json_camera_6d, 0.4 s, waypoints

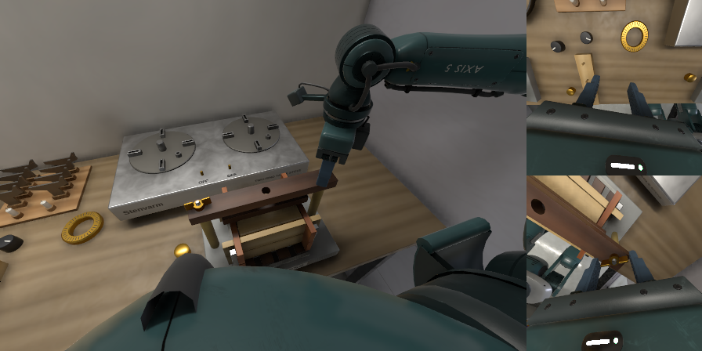R 127 -11 416, 0 67 74, 37 -68 63, 52. L -539 48 334, 0 67 74, 100 -5 5, 50. Base. Head -18 48. Camera 1317, 0 -67 -74
{"right": {"position": [0.127, -0.011, 0.416], "rotation": [-0.928, -0.277, 0.250, 0.373, -0.685, 0.626], "gripper": 0.052}, "left": {"position": [-0.539, 0.048, 0.334], "rotation": [-0.066, -0.743, 0.666, 0.998, -0.046, 0.047], "gripper": 0.050}, "base": [0.000, 0.000, 0.000], "head": [-0.314, 0.836]}

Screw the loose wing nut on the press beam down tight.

{"right": {"position": [0.127, -0.010, 0.415], "rotation": [-0.926, -0.282, 0.252, 0.378, -0.688, 0.619], "gripper": 0.042}, "left": {"position": [-0.539, 0.049, 0.334], "rotation": [-0.066, -0.743, 0.666, 0.998, -0.046, 0.047], "gripper": 0.050}, "base": [0.000, 0.000, 0.000], "head": [-0.314, 0.837]}
